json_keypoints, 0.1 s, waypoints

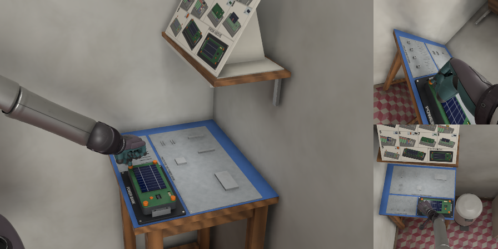R 518 60 55, 21 11 -97, 87 44 23, 0, tips 21 44 80, 18 46 124, 6 44 75, -10 40 66, -23 38 60. Base. Camera -9 -928 771, 53 71 -47, 80 -60 0
{"arm": {"points": [493.9, 47.6, 172.0, 509.8, 55.9, 52.9, 527.2, 64.7, 57.6], "thumb": [20.7, 44.1, 80.2], "index": [17.8, 45.5, 123.8], "middle": [6.2, 43.6, 74.7], "ring": [-10.2, 39.9, 66.0], "little": [-22.6, 38.5, 59.6]}, "base": [0.0, 0.0, 0.000]}

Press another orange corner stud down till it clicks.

{"arm": {"points": [493.8, 48.9, 170.9, 507.0, 55.5, 51.4, 524.4, 64.5, 55.5], "thumb": [20.7, 44.3, 80.3], "index": [16.7, 50.1, 125.3], "middle": [6.2, 43.6, 74.6], "ring": [-10.3, 39.9, 65.9], "little": [-22.6, 38.5, 59.5]}, "base": [0.0, 0.2, 0.000]}
